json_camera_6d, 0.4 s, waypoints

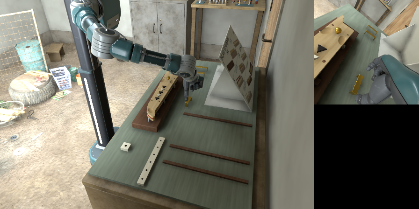R 152 -52 1131, 3 80 59, 43 -55 72, 44, tips 15 6 124, 15 87 125, 6 43 74, -10 40 66, -21 39 60. Base. Camera 700, -4 -81 -59
{"arm": {"position": [0.152, -0.052, 1.131], "rotation": [-0.901, -0.231, 0.367, 0.432, -0.547, 0.717], "gripper": 0.044, "thumb": [0.015, 0.006, 0.124], "index": [0.015, 0.087, 0.125], "middle": [0.006, 0.043, 0.074], "ring": [-0.010, 0.040, 0.066], "little": [-0.021, 0.039, 0.060]}, "base": [0.000, 0.000, 0.000]}

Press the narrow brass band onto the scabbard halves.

{"arm": {"position": [0.152, -0.047, 1.133], "rotation": [-0.900, -0.228, 0.372, 0.434, -0.548, 0.715], "gripper": 0.044, "thumb": [0.015, 0.006, 0.124], "index": [0.015, 0.087, 0.125], "middle": [0.006, 0.043, 0.074], "ring": [-0.011, 0.040, 0.066], "little": [-0.021, 0.039, 0.060]}, "base": [0.000, 0.000, 0.000]}
